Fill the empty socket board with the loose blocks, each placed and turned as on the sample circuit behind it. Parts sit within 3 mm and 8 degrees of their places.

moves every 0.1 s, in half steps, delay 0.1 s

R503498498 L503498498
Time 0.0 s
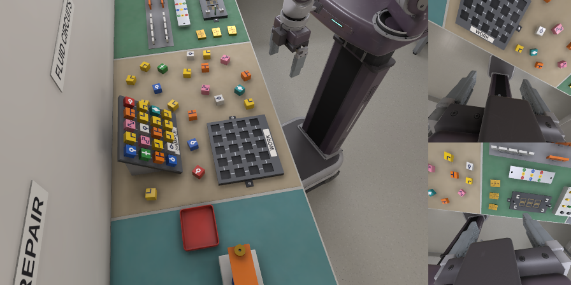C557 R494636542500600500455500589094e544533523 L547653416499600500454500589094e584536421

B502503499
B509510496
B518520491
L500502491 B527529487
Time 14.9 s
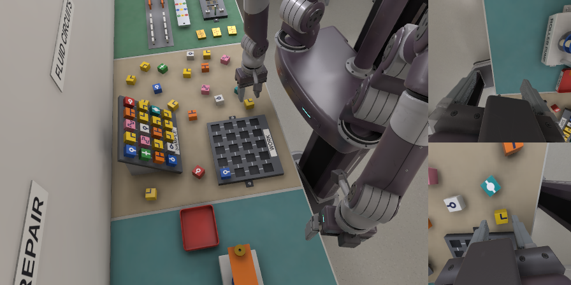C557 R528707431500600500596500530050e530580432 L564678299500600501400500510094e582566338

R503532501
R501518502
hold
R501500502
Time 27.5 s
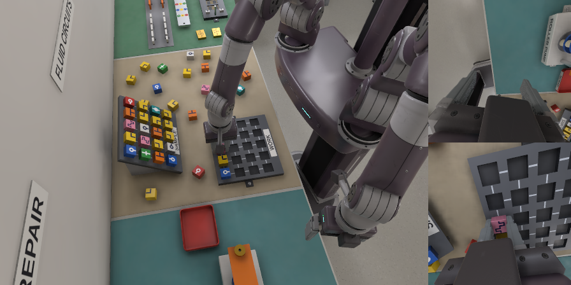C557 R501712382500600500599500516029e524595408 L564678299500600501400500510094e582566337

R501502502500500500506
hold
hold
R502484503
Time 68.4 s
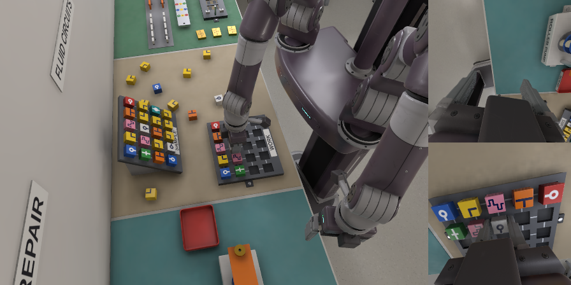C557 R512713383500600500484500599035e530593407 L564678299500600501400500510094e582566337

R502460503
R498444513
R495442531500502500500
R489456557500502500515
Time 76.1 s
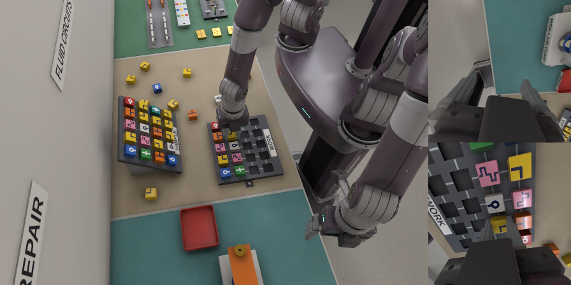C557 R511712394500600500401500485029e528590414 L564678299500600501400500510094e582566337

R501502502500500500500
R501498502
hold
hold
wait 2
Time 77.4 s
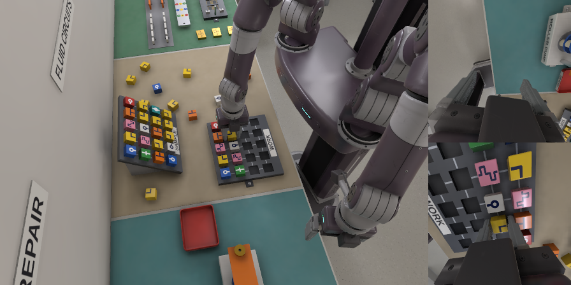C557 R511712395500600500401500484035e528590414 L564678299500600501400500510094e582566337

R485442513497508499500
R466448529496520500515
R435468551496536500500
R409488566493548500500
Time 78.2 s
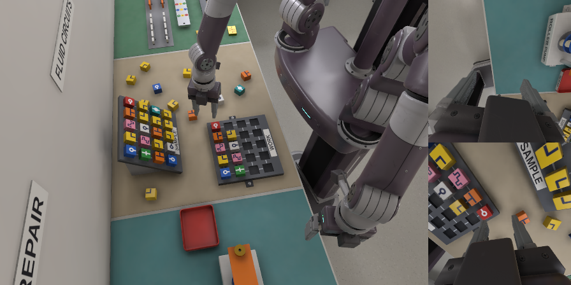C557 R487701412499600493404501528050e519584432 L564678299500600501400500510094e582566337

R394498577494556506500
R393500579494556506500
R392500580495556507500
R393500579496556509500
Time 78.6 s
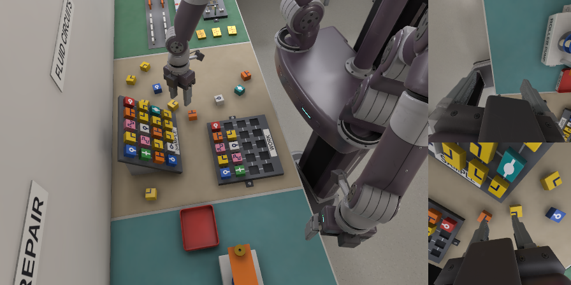C557 R465700427493599489422501563050e509588443 L564678299500600501400500510094e582566337

R393500579496556509500
R393500579498556508500
R393500579498556508500
R393500579499556510500
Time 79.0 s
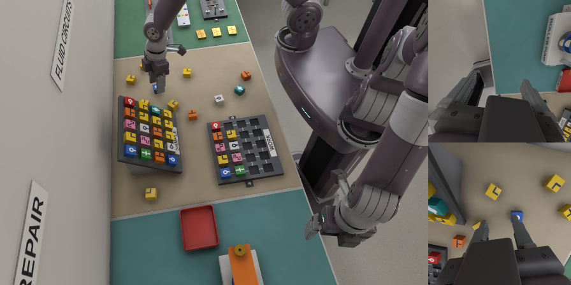C557 R443701444485598491453501588050e501595452 L564678299500600501400500510094e582565337

R395500578499556510500
R404504573499552510500
R428516555500538509500
R455524535501524506500
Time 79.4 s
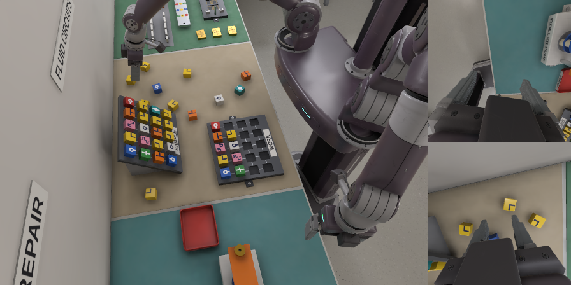C557 R421701460477597497491501600050e492606459 L564678299500600501400500510094e582565337

R479518516502512503500
hold
hold
hold
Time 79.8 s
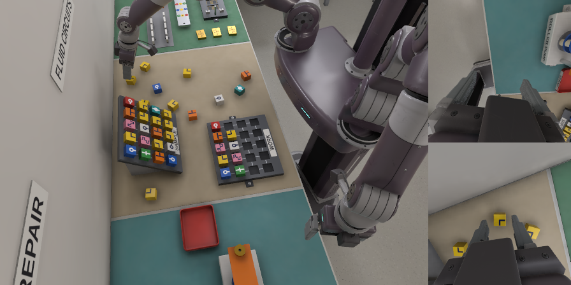C557 R415705465475597500501500600050e489613460 L564678299500600501400500510094e582565337

hold
hold
hold
R502498499
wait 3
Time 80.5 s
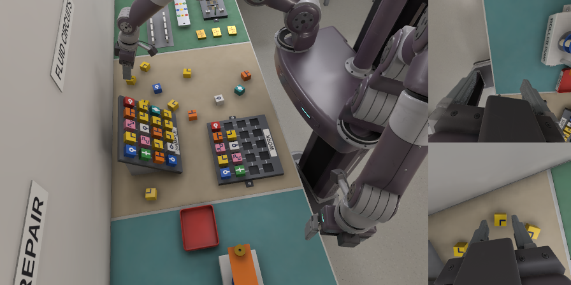C557 R415705464474597501501500600050e489613460 L564678299500600501400500510094e582565337

R503504501500512500500
R503508501500522500500
R503508501500524500500
R503508501500522500492
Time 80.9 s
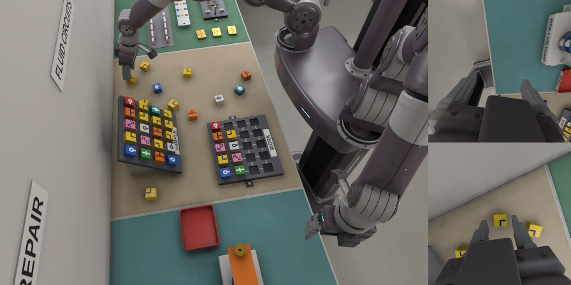C557 R415706465475597503511500599050e489614459 L564678299500600501400500510094e582565337

R502518499498514501500
R502528499
R503530501
R503528501
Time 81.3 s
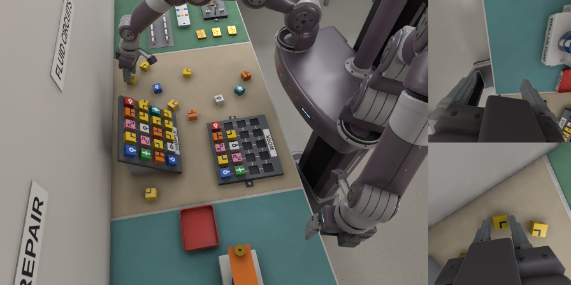C557 R415710464475597505520501598042e488617459 L564678299500600501400500510094e582565337

R503518501
hold
hold
R503496501500500500460
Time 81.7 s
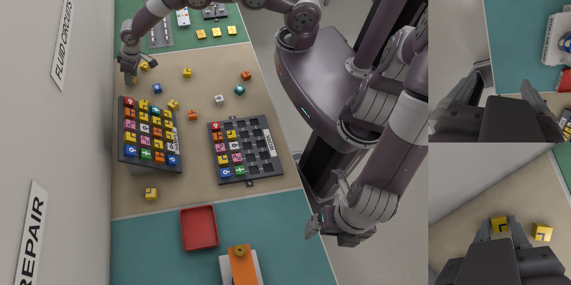C557 R415714465475597505520501598042e488620459 L564678299500600501400500510094e582565337

R501498502500500500460
R500498500501500502466
hold
R502494499500500500500
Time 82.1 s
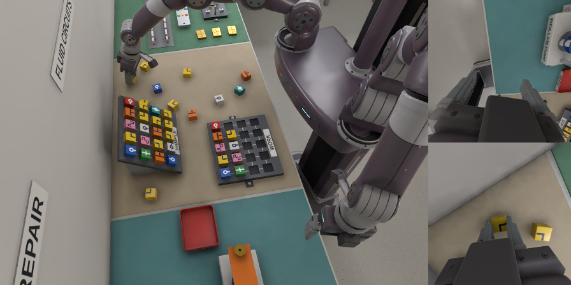C557 R415714465474596505520500598029e488620459 L564678299500600501400500510094e582565337

R503472501
R504446500
R518434492500506500500
R535438480500512500500
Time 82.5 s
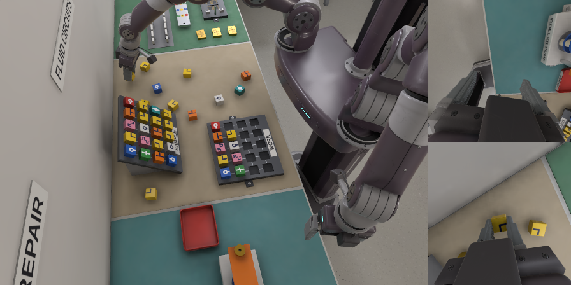C557 R415707464474596505520500598029e489616459 L564678299500600501400500510094e582565337

R560456464500522500500
R582476451501530497500
R595490444501534497500
R595496444499534498500
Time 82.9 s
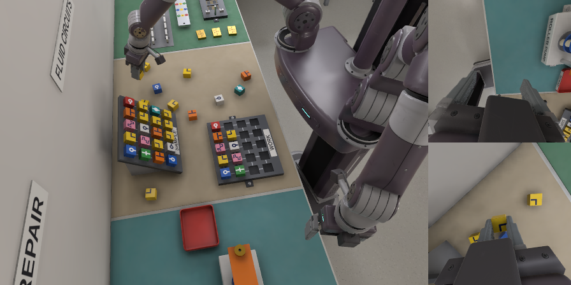C557 R429699456475596510536500593029e496601453 L564678299500600501400500510094e582565337

R596500445499536498500
R596500445499536498500
R597500444499536498500
R595500444499534498500
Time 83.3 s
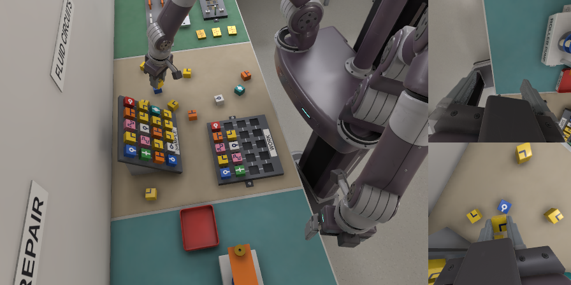C557 R448699444478596515559500581029e505592445 L564678299500600501400500510094e582565337

R596500443499534498500
R597500444499536498500
R597500444499536498500
R596500443499536498500
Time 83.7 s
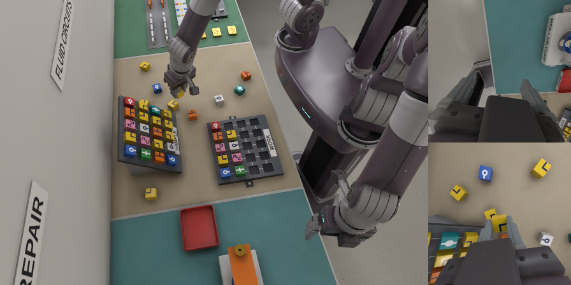C557 R468699432482596520577501564029e515588436 L564678299500600501400500510094e582565337

R596500443499536498500
R597500444499534498500
R597500444499534498500
R595500444498536497500
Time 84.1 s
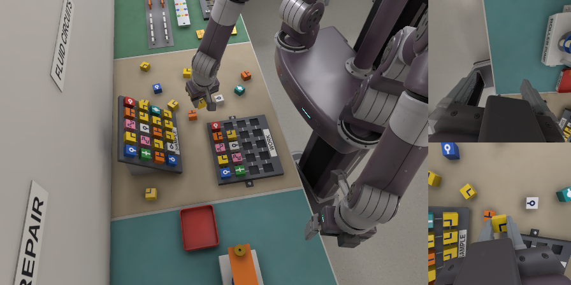C557 R487699420488596524590501543029e524586429 L564678299500600501400500510094e582566337

R593504445498536497500
R589512449499532498500
R568522461499524498500
R543526478499516498500
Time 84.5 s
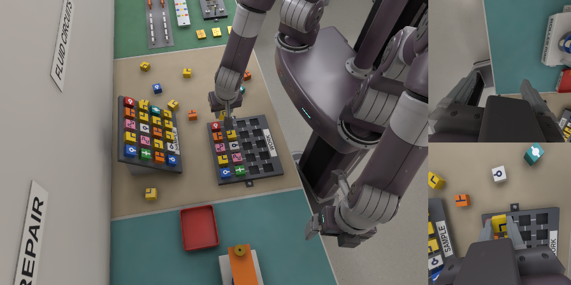C557 R505701408494596526598501521029e532586421 L564678299500600501400500510094e582566337

R522518490
hold
R501500502
hold
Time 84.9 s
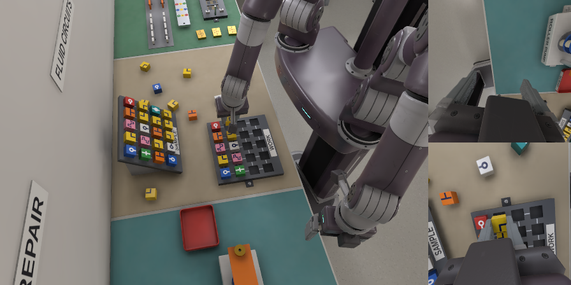C557 R509704406496597526599500516029e534588418 L564678299500600501400500510094e582565337

R501500502
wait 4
R500518504
R500536507
R500534507
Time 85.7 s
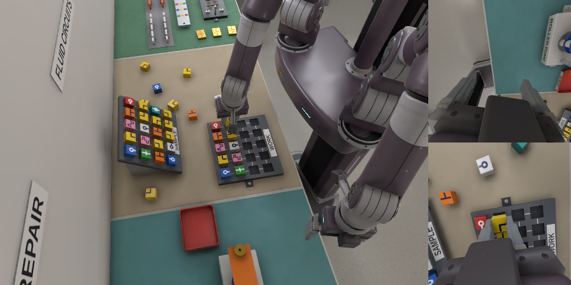C557 R509705406496597526599500516029e533589417 L564678299500600501400500510094e582566337

R499520503
R501514502
R502514503
hold
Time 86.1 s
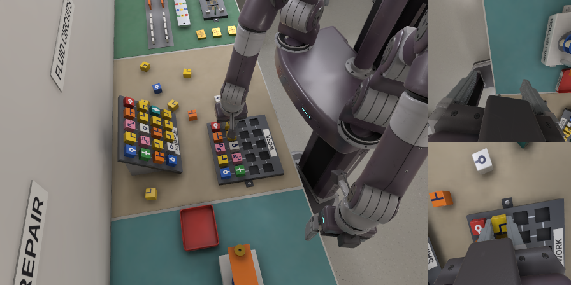C557 R509711406496597526599500516029e531593415 L564678299500600501400500510094e582565337

hold
R500504504500500500510
R500504504500500500506
hold
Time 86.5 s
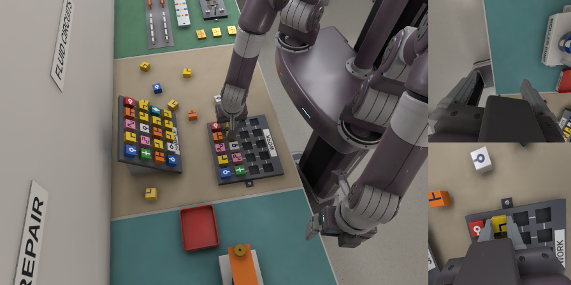C557 R509712406496597526599500516030e531594415 L564678299500600501400500510094e582565337

hold
R501494502
R501474502
R500452504
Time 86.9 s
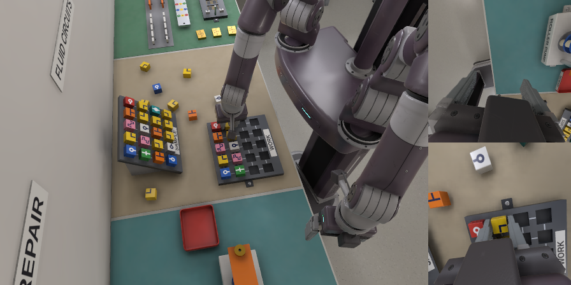C557 R509712407496597526599500516035e531594415 L564678299500600501400500510094e582566337

R500444521495498499500e511450531 Le499500498
R500450541490496499515
R501470571484492496500
R504490596478488494500
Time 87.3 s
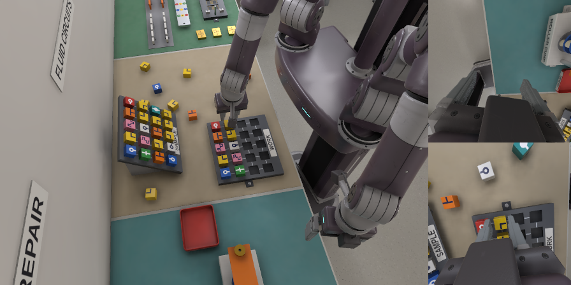C557 R509702410496598522598500517039e533585422 L564678299500600501400500510094e582565337

R509498608474486494500
R512500610474486494500
R518500612481486495500
R523500613489484497500
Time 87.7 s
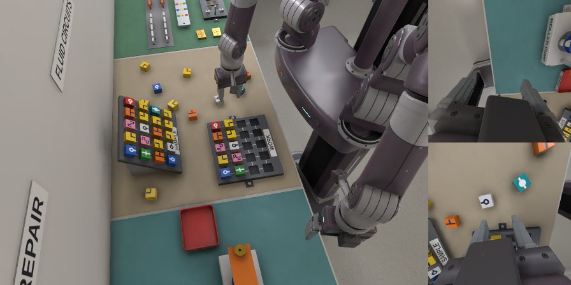C557 R510701431499600503596500527050e531577439 L564678299500600501400500510094e582565337

R533498610491484496500
R545500608488486495500e539504581 Le499500498
R559504600487486494500e527504575
R564508583489486493500e508504567
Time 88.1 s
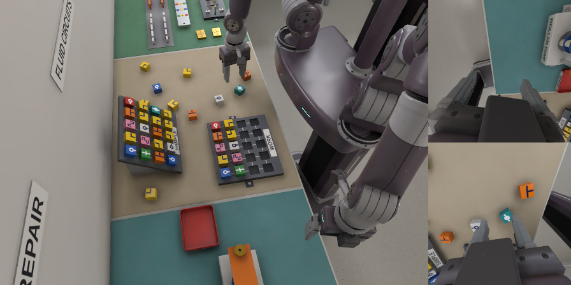C557 R517700453502600493593501537050e536577457 L564678299500600501400500510094e582565337

R552520558493490495500e492510555
R536528535497494495500
R521522516
hold
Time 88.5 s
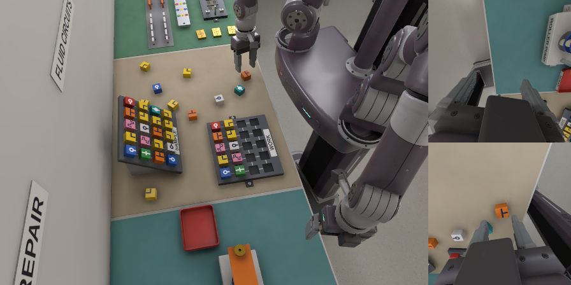C557 R528704466506599485590501543050e537579468 L564678299500600501400500510094e582566337

R503500501500500500500
hold
R500500500
R498504501500500500492
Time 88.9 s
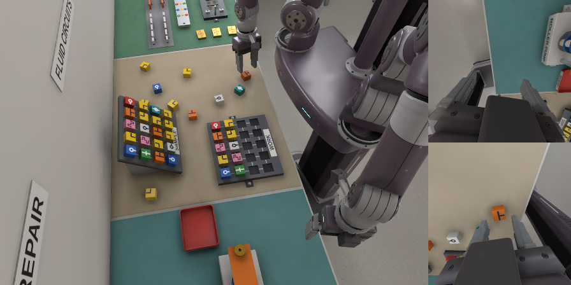C557 R529705467507599485590500544050e536580469 L564678299500600501400500510094e582565337

R498522501
R499540498e475536509
R499542498e477538508 Le501502502
R500534500e489532504 Le499500498
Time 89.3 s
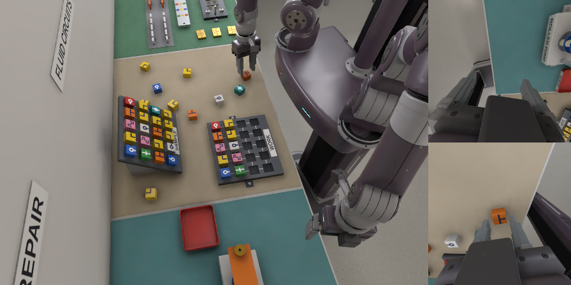C557 R528709466507599485590500544042e534584470 L564678299500600501400500510094e582566337

R501516502e499516498
R501504502e502506499 Le499500498
Re499500498
R500498500500500500460
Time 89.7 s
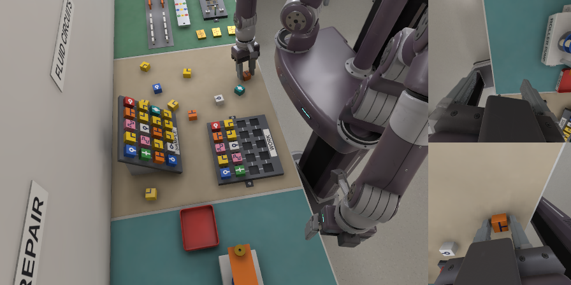C557 R528714466507599485590500544042e532588471 L564678299500600501400500510094e582566337

R500500500502500499460
R501500502500500500460
R501500502500500500500
R501496502
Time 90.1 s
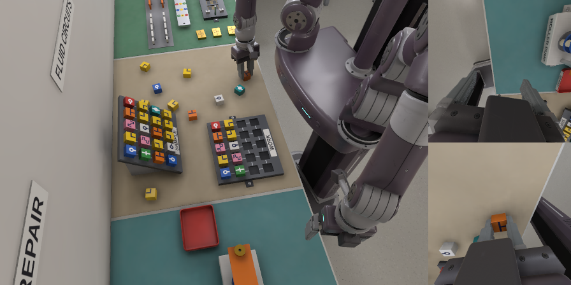C557 R528714466507599486590500544029e532588471 L564678299500600501400500510094e582565337

R500472500
R501448497
R496438481500494500500
R493442460500486500500
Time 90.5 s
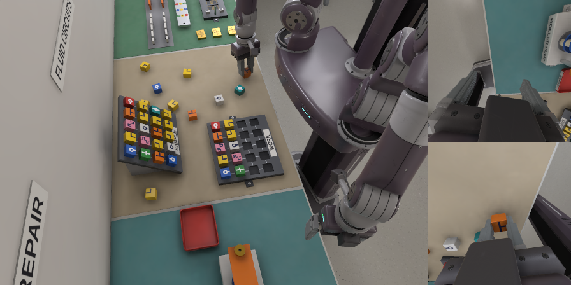C557 R528709466507599486590500544029e533583470 L564678299500600501400500510094e582565337

R488458426499474498500
R486476400497464499500
R487490385497460499500
R491494383496460500500
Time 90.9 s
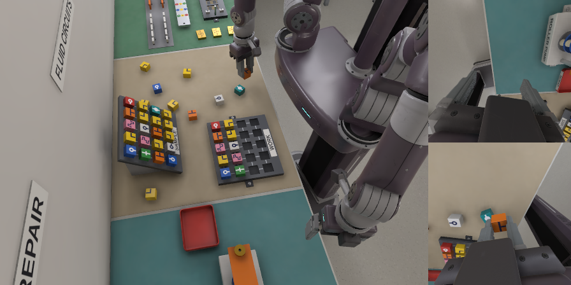C557 R526700453510599489581499558029e532575458 L564678299500600500400500510094e582565337

R495496383496458500500
R498496384496458500500
R501498382496460500500
R503498381497460499500
